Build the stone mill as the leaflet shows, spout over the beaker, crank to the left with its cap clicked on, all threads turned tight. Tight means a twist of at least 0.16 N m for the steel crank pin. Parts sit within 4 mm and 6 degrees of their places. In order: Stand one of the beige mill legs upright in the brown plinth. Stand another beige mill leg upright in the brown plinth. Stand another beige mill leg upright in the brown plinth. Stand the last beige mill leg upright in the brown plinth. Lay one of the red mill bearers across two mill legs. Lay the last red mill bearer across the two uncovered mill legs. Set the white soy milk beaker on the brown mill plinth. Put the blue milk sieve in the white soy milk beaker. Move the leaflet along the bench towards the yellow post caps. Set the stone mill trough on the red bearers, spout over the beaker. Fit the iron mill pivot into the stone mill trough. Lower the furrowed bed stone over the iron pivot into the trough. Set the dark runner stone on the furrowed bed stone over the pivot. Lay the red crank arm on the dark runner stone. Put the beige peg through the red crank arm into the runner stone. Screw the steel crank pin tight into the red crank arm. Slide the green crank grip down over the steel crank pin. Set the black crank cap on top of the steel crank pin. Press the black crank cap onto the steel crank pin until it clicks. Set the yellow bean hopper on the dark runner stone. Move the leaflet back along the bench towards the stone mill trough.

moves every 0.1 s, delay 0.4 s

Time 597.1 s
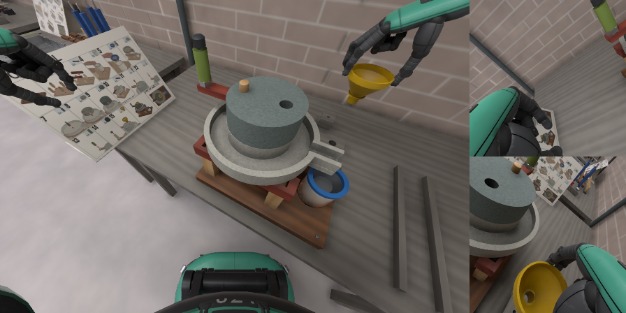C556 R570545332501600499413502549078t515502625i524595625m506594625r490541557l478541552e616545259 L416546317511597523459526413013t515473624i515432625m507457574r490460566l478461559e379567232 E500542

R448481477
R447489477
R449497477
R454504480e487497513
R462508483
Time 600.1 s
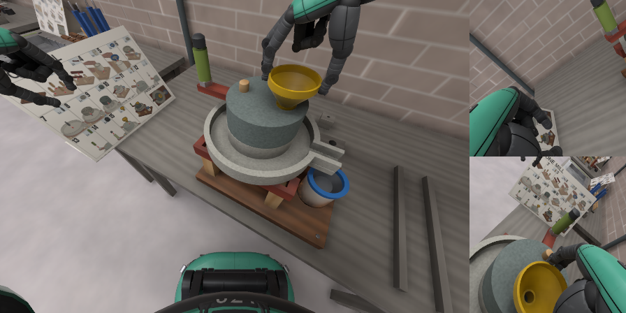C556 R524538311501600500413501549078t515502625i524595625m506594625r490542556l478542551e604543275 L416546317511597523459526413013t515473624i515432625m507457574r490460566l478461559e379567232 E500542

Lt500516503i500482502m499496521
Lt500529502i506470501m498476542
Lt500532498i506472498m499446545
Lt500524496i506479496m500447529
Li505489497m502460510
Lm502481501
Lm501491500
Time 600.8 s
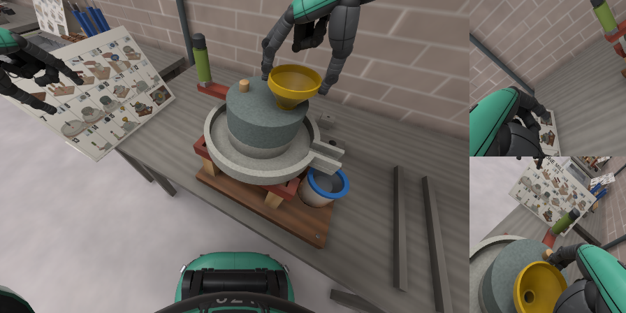C556 R524538312501600500413501549078t515502625i524595625m506594625r490542556l478542551e604543276 L416546317511597523459526413039t515488627i516415628m505453596r490460566l478461559e379567233 E500542

hold
hold
hold
hold
hold
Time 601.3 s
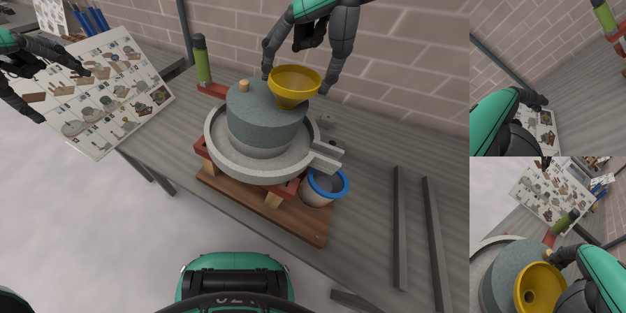C556 R524538312501600500413501549078t515502625i524595625m506594625r490542556l478542551e604543276 L416546317511597523459526413096t515512623i524394624m506394626r490460566l478461559e379567233 E500542

R500500500
hold
hold
R500500500
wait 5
Rt500510501i499494501m500495500
R500501500t500501500i500499500m500499500
Rt500499500i500501500m500501500
Rt500499500i500502500m500502500
Rt500499500i500502500m500502500
Rt500498500i500503500m500503500
Rt500491500i500506500m500507500r500499502l500499501
Rt500489499i500508499m500509500r500498506l501498505
Rl501497505
Rt500496499m500504500l501498505
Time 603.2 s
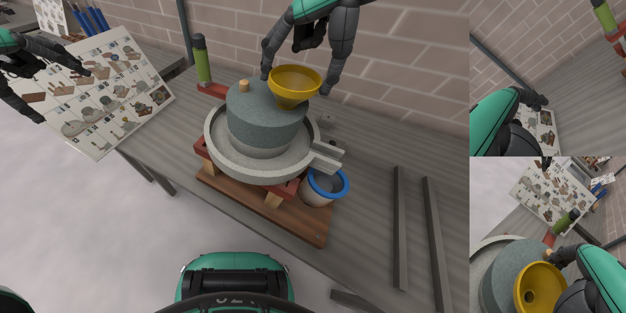C556 R524538312501600500413501549083t515499624i524598625m506597625r490542556l478542551e604543275 L416546317511597523459526413096t515512623i524394624m506394625r490460566l478461559e379567232 E500542

Rr500500502l500500503
Rr500500502l500500503
Rr500500502
Rr500500502
Rr500500502l501500501
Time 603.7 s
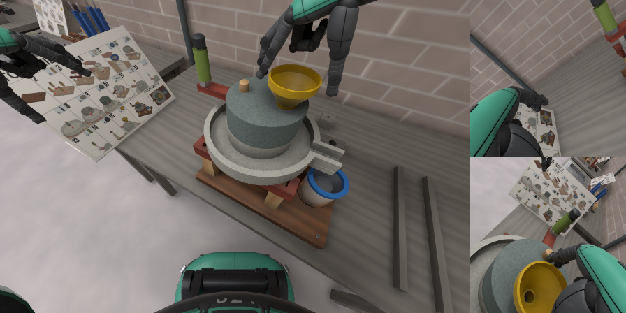C556 R524538312501600500413501549096t515488623i524606624m506606625r490540562l479539557e604543275 L416546317511597523459526413096t515512623i524394624m506394625r490460566l478461559e379567232 E500542

R500499500
R500494500
R501485500r500500501
R505474500501501500500
R513465500501504501500
R525462500502507502500
R537466500503510503500
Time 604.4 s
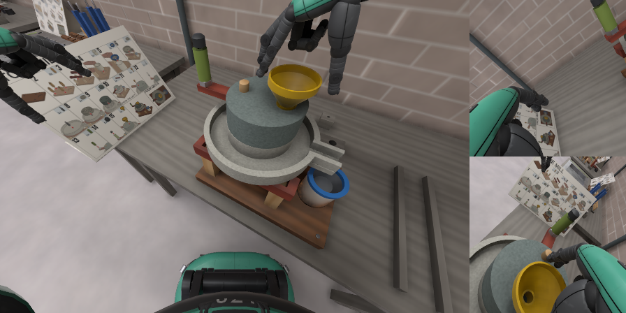C556 R524537312501600500413501549096t515488623i524606624m506606625r490540565l479539559e604542276 L416546317511597523459526413096t515512623i524394624m506394625r490460566l478461559e379567232 E500542

R547476501504511503500
R553488502504512503500
R555499502503512503500
R553509501503511503500
R548516501503510503500e531504442
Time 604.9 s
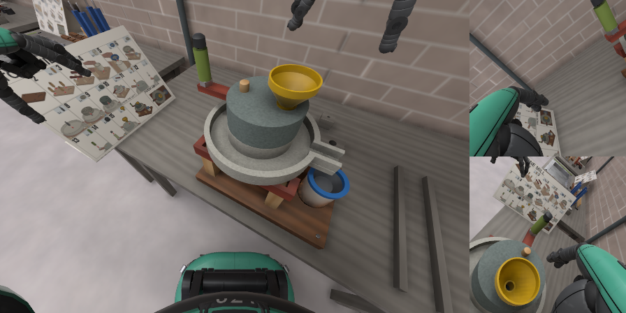C556 R535520312498600504419496558096t515488623i524606624m506606625r490540566l479539559e606535275 L416546317512597523459526413096t515512623i524394624m506394625r490460566l478461559e379567232 E500542

R540521501503510503500e527497437
R533522501503509502500e522483431
R525520500502506501500e515455423
R518517501502505501500e504441429
R514512501501505501500e497453448
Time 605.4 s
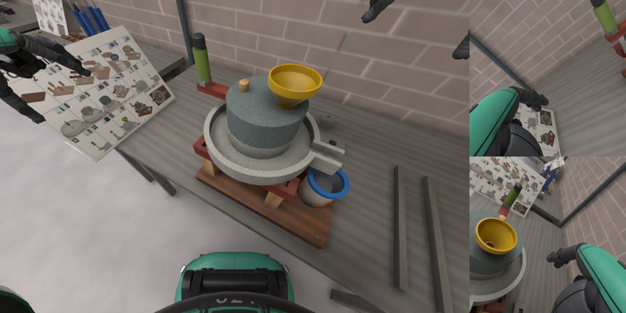C556 R560523313494599510432488572096t515488623i524606624m506606625r490540566l479539559e620537253 L416546316512597523459526413096t515512623i524394624m506394625r490460566l478461559e379567232 E500542

R508507501501503501500e496477474
hold
hold
hold
hold
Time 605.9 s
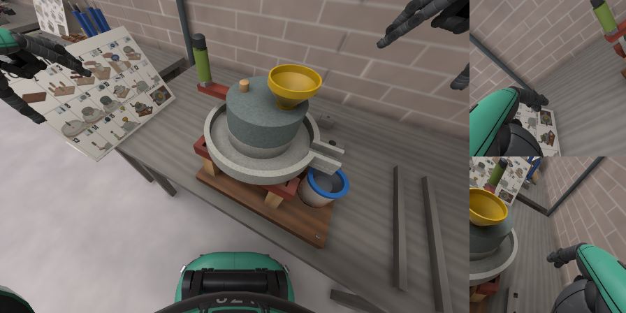C556 R571532314492599514440484578096t515488623i524606624m506606625r490540566l479539559e626519221 L416546317512597523459526413096t515512623i524394624m506394625r490460566l478461559e379567233 E500542

hold
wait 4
R499497499 L500497499
R500491498e501498501 L500492499e500493499
R500484498e502493502 L500484499501500500500e501485498
R500476498501500500500e503489503 L500476498e501477496
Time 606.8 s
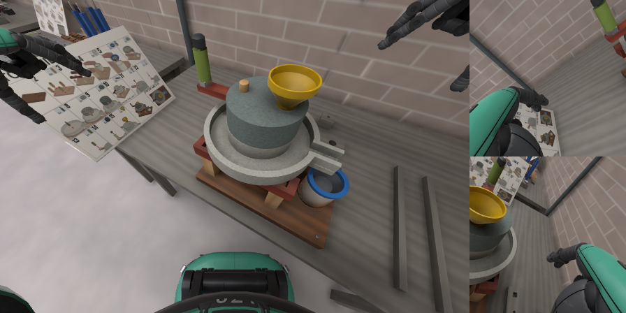C556 R571532314492599514440484578096t515488623i524606624m506606625r490540566l479539559e625518218 L416546317511597523459526413096t515512623i524394624m506394625r490460566l478461559e379567232 E500542

R500473498e503491508 L500472498e500472497
R500471499e502492511 L500472499e499469497
R500476500e501491509 L500475500e500472496
R500478501e500491508 L500477501e500473495
R500477500e500489507 L500478500e500474495
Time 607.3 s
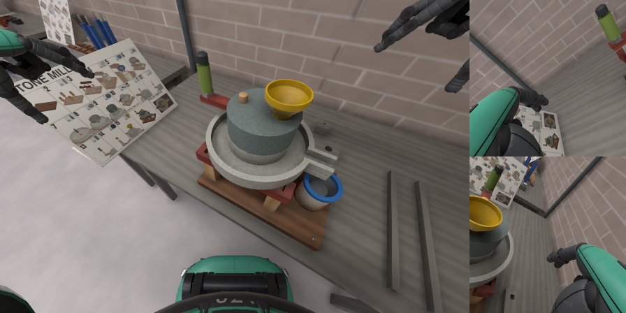C554 R571532316492599515440483578096t515488623i524606624m506606625r490540566l479539559e626523223 L416546319512596524459527413096t515512623i524394624m506394625r490460566l478461559e379569235 E500542

R500478500e499489507 L500478500e500475495
R500478500e498490508 L500478500e500475496
R500480501e498489506 L500479501e500475496
R500480501e498487505 L500480501e500476496
R500480501e497487506 L500480500e501477497
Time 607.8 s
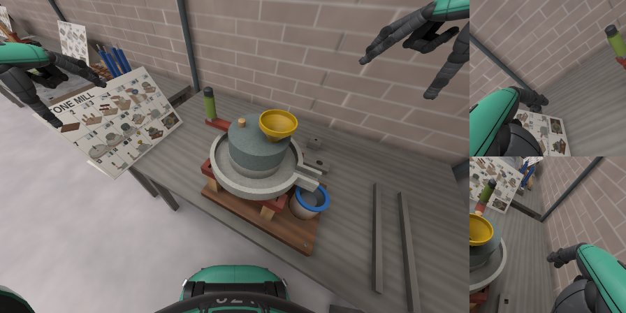C551 R571534323492599515440483578096t515488623i524606624m506606625r490540566l479539559e626533234 L416548326512596524459526413096t515512623i524394624m506394625r490460566l478461559e379569240 E500542

R500479501e497488506 L500479500e500476497
R500482501499500500500e497487504 L500482501e501478496
R500489501e498487500 L500489501499500500500e502482495
Re499494499
hold
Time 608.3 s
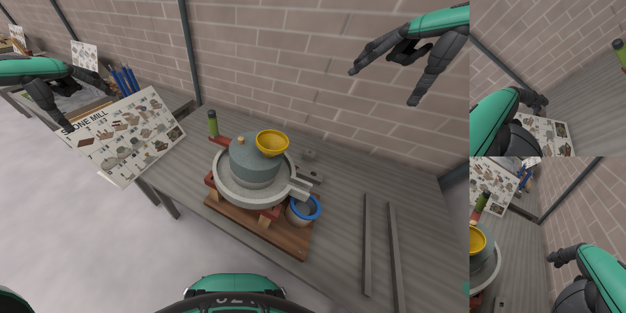C548 R571536328492599515440483578096t515488623i524606624m506606625r490540566l479539559e626540242 L416550331511596524459526413096t515512623i524394624m506394625r490460566l478461559e379569243 E500542

hold
hold
hold
R500499500
hold
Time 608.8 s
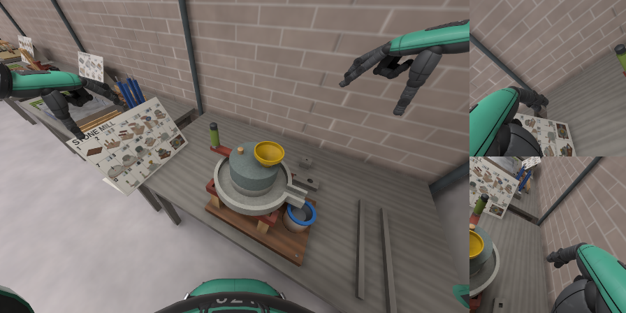C547 R571540331492599514440484578096t515488623i524606624m506606625r490540566l479539559e625543246 L416554334511597523459525413096t515512623i524394624m506394625r490460566l478461559e380570244 E500542

L500499500 B500503496
B502511486
B504524472
B506536458
B507546446
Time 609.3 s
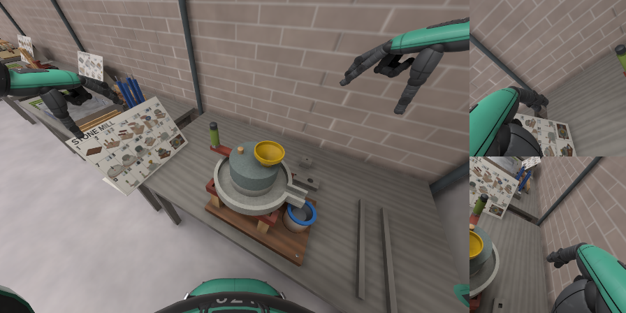C547 R571540331492599514440484578096t515488623i524606624m506606625r490540566l479539559e625543246 L416554334511597523459526413096t515512623i524394624m506394625r490460566l478461559e379569244 E500542

B510553436
B511559430
B512562426
B512562425
B512559427
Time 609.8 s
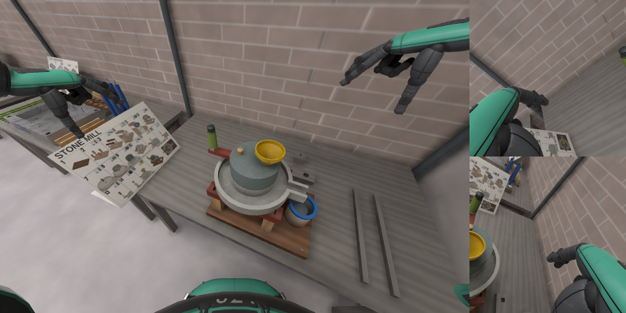C547 R571540331492599514440484578096t515488623i524606624m506606625r490540566l479539559e626543249 L416554334511597523459526413096t515512623i524394624m506394625r490460566l478461559e381569241 E500542

B511555433
B509548442
B507539453
B505528466
B503517480
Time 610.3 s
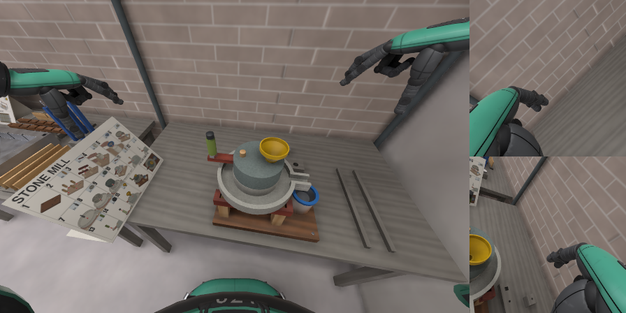C547 R571540331492599514440484578096t515488623i524606624m506606625r490540566l479539559e627543249 L416554334512597523459526413096t515512623i524394624m506394625r490460566l478461559e382569241 E500542

hold
hold
hold
hold
hold
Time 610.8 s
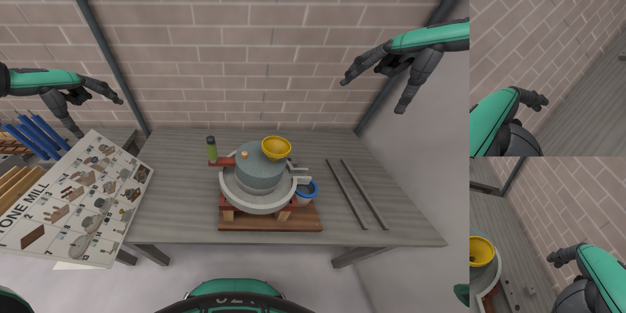C547 R571540331493599514440484578096t515488623i524606624m506606625r490540566l479539559e626543246 L417554334512597523459526413096t515512623i524394624m506394625r490460566l478461559e381569243 E500542

hold
hold
hold
hold
hold
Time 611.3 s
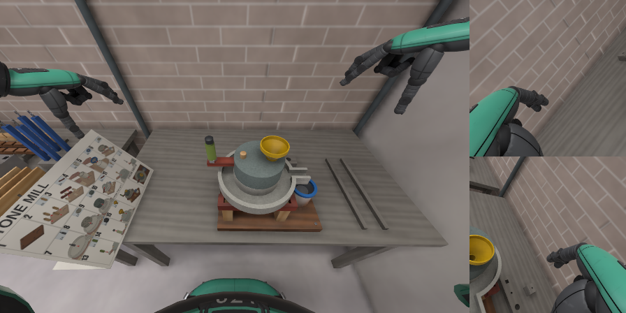C547 R571540331492599514440484578096t515488623i524606624m506606625r490540566l479539559e625543246 L416554334511597523459526413096t515512623i524394624m506394625r490460566l478461559e379569244 E500542

hold
hold
hold
hold
hold
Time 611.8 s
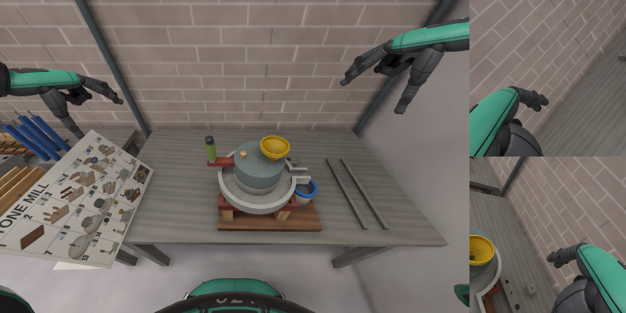C547 R571540331492599514440484578096t515488623i524606624m506606625r490540566l479539559e624543246 L416554334511597523459526413096t515512623i524394624m506394625r490460566l478461559e379569244 E500542

hold
R508508500501502501500 L496497501498496499500t500494502i500505502m500502500
R515517501501504501500 L492493502496491498500t500488502i500511502m500507500
R520525502501506501500 L488491502495487497500t500484501i500515501m500512500
R521530501502508502500 L483491500494485496500m500512500
R524535501504511504500 L477493499493483495500t500491499i500509499m500512500
R518538500504510504500 L474494498493482495500t500490500i500510500m500512500
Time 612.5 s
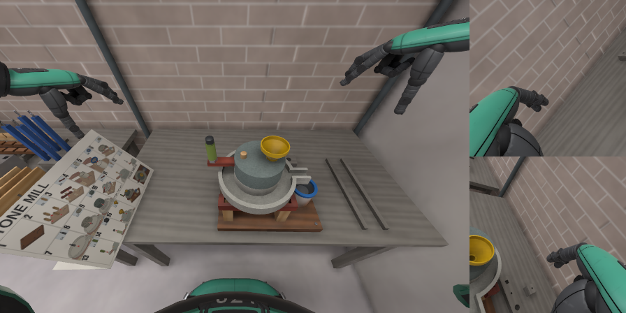C547 R572541331492599515440483579096t515488623i524606624m506606625r490540566l479539559e625542244 L416553334511597522460525412096t515511623i524394624m506394625r490460566l478461559e379569244 E500542

R513535500503508502500 L473497497493482495500t500486500i500512500m500512500
R509530500502506501500 L472499496492482496500t500486500i500512500m500512500
R505521500501504501500 L472500496492483496500t500489500i500512500m500512500
R502510500 L471502496493483496500t500496500i500503500
R500502500500501500500 L471504496493482496500t501493499i499505499m500505499r500500499
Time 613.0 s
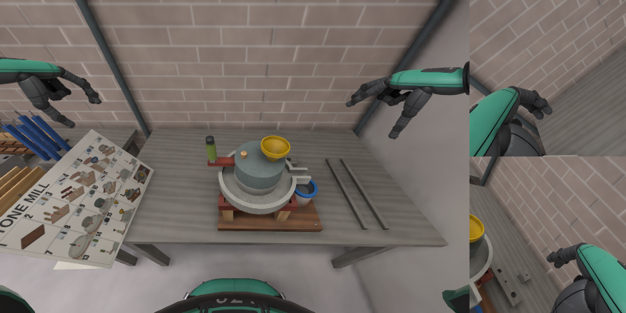C547 R582557332490598519453478585096t515488623i524606624m506606625r490540566l479539559e624517222 L407550334514598515487517402065t515492624i524413625m506411625r490460566l478461559e377563244 E500542

L472505495493482496500t500501500i500502500m500502500r499500500
L473506496493482496500t500499500i500502500m500502500
L474508496493483495500t501485497i499508499m500509498r500500499l501499499
L473509496492483496500t500499500i500501500m500501500r500500501l501500500
L474511496492482496500t500494499i500504499m500503499r501500500
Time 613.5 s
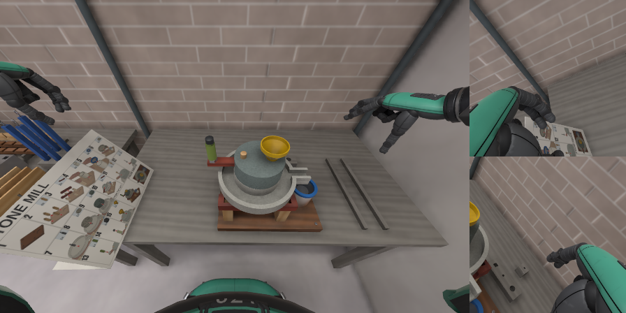C547 R584566332489597522459476588096t515488623i524606624m506606625r490540566l479539559e623515220 L393550332518598507518503402036t515478624i524426625m506427625r490460566l478461559e375560242 E500542

L474512496492482496500t499507501i501498500m500498501r500500501l500500501
L476514496493483495500i500499501
L476515496493483496500i500498501m500499501
L477517496493482496500t500502501
L478517497492482496500
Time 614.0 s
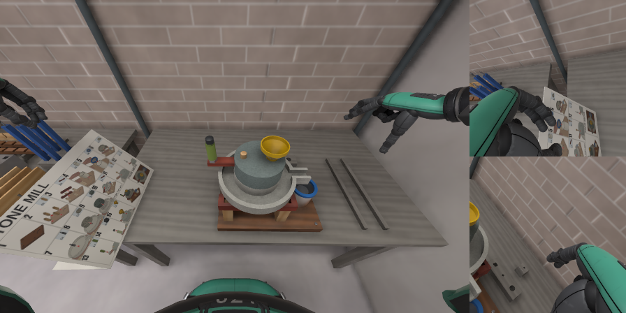C547 R584566332490597522459476588096t515488623i524606624m506606625r490540566l479539559e623515220 L379555329525597501547489412025t515471623i523432625m506431625r490460566l479461559e374558241 E500542

L480519497492482496500e497491497
L481520497493483496500e496488496
L482522497493483496500e496487495
L483522497493482496500
L484523497493482496500
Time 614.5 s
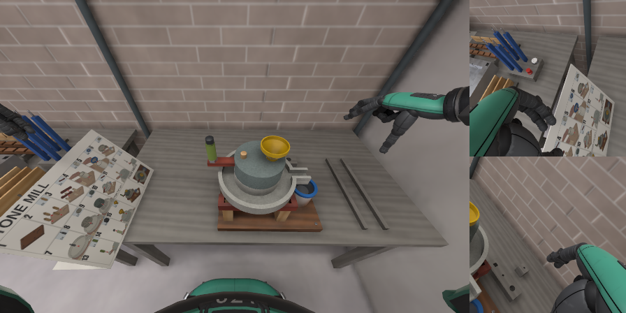C547 R584566332490597522459476588096t515488623i524606624m506606625r490540566l479539559e623515220 L368563327533594497569473433030t515476624i523431626m506431625r490460566l479461560e373556241 E500542

L485524498493482496500
L487525498493483495500
L489524498493483496500
L491524498493484496500
L492522499494485497500
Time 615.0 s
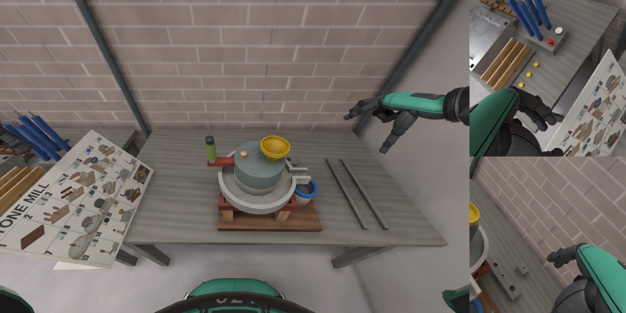C547 R584566332490597522459476588096t515488623i524606624m506606625r490540566l479539559e623515220 L359574326541591497583461462030t515476625i523431626m506431625r490460566l479461560e372552239 E500542

L494519499495488497500
L496513499496491498500
L498506499
hold
hold
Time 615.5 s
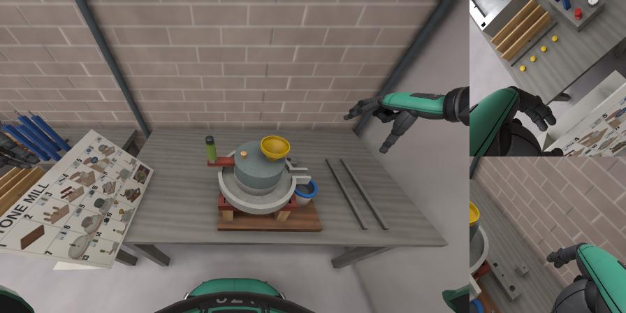C547 R584566332490597522459476588096t515488623i524606624m506606625r490540566l479539559e623515220 L354586325549587499587451492030t515476625i523431626m506431625r490460566l479461560e373553243 E500542

hold
L505508503500500499500
L510516505
L512521504
L511519502
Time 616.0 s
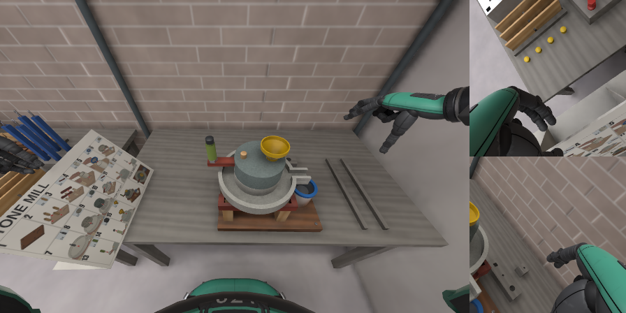C547 R584566332490597522459476588096t515488623i524606624m506606625r490540566l479539559e623515220 L353589325550586500586450500030t515476625i523431626m506431625r490460566l479461560e374554245 E500542

L510517501
L508513500
hold
L501502500
hold
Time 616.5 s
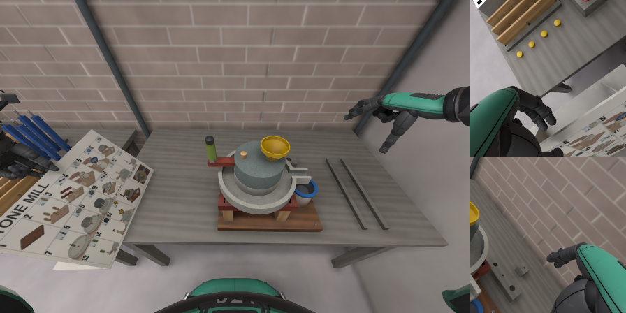C547 R584566332490597522459476588096t515488623i524606624m506606625r490540566l479539559e623515220 L357596326551586500586449501030t515476625i523431626m506431625r490460566l479461560e374557244 E500542

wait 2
Lt500494500i500505500m500505500
hold
Lt500494500i500506500m500505500
Lt500495500i500506500m500505500
Lt500495500i500506500m500505500
Lt500495500i500506500m500505500
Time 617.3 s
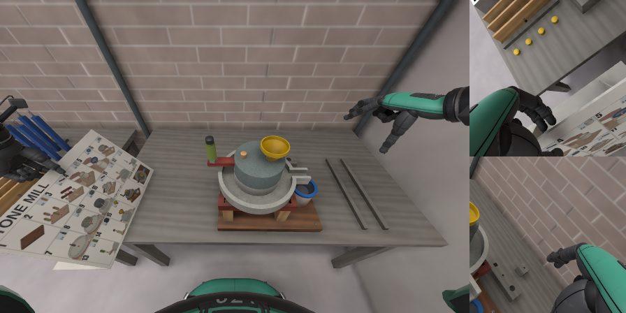C547 R584566332490597522459476588096t515488623i524606624m506606625r490540566l479539559e623515220 L359600326551586500586449500030t515476625i523431626m506431625r490460566l479461560e375559244 E500542

Lt500495500i500506500m500506500
Lt500495500i500506500m500505500
Lt500495500i500506500m500506500
Lt500494500i500505500m500506500
Lt500497499i500502499m500501499
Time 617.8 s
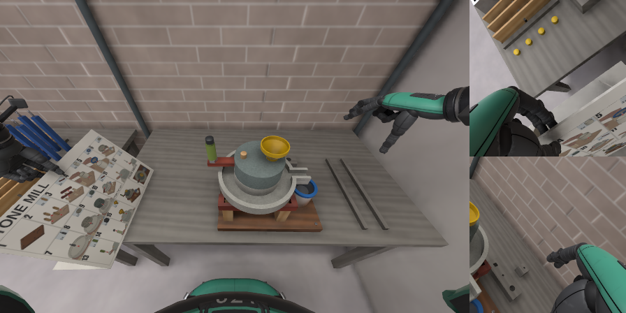C547 R584566332490597522459476588096t515488623i524606624m506606625r490540566l479539559e623515220 L359600326551586500586449500011t515466625i524441626m506440626r490460566l479461560e375559244 E500542

Lt501491496i499505497m500503497r500500498l500500499
L505496500500500502500t502484493i498508496m499505496r500500497l501500497
L513489500501500505500t502481492i497509496m499507496e497494494
L524479500501500510500r500500497l501499497e495488493
L534469499500500514500i497510496r500500497l501500497e493477496
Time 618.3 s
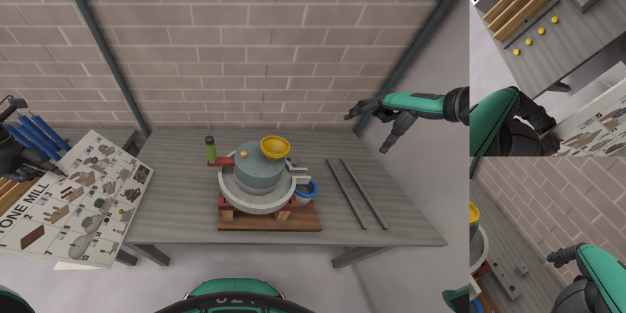C547 R584566332490597522459476588096t515488623i524606624m506606625r490540566l479539559e623515220 L359600326551586500586449500000t515462626i524447626m506447626r490460566l479461560e375559244 E500542

R501500499 L538468500500503514500e493473499
L534475502500509511500r500500497l500500498e496481502
L528487504500515506500
L523494505500519502500r500499497l500500498
L520499505500520499500
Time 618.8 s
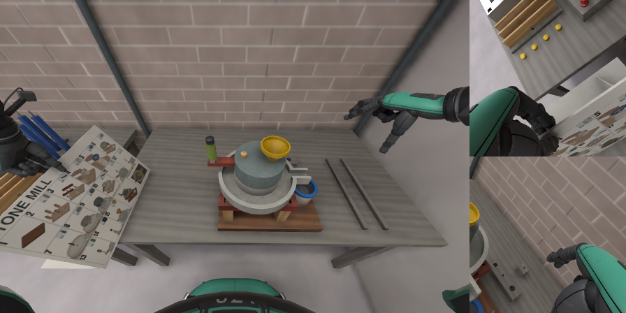C547 R584566332490597522459476588096t515488623i524606624m506606625r490540566l479539559e624515220 L367594326540592500592460500000t515460624i523447625m506446625r490460562l479460556e373554242 E500542

L519499505500520499500r500499498l500499498
L519498505500520499500
L519498505500520500500
L519499505500520500500r500499499l500499499
L519499505500520500500
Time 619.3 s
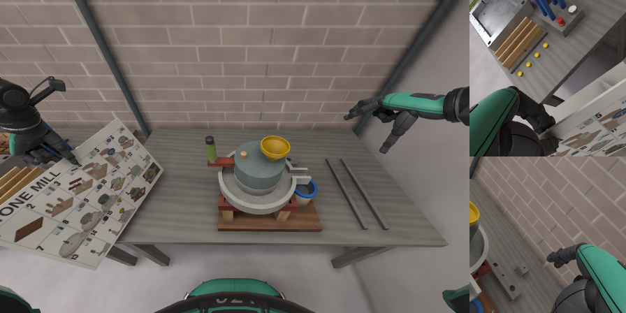C547 R584566332490597522459476588096t515488623i524606624m506606625r490540566l479539559e624515220 L381587328529595493593470477000t515460624i523447625m506446624r490459558l479461553e372550243 E500542

L519499506501520500500
L519498505501520499500r499499499
L520498505500520499500
L520499505500520500500
L520499505500520500500
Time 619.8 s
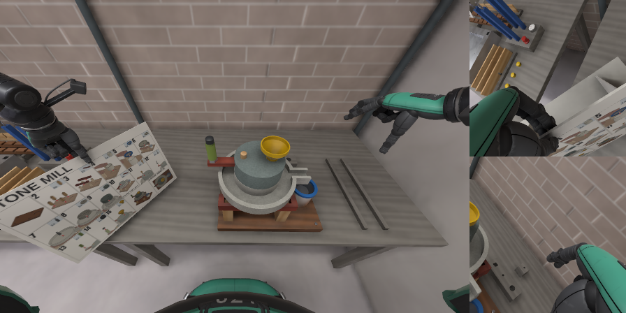C547 R584566332490597522459476588096t515488623i524606624m506606625r490540566l479539559e623515220 L390587330525595483579470446000t515460624i523447625m506446624r490458557l478459551e373552244 E500542

L519498505500520500500
L520499504500520500500
L520499504500520500500
L520499504500520499500
L519498505500520499500
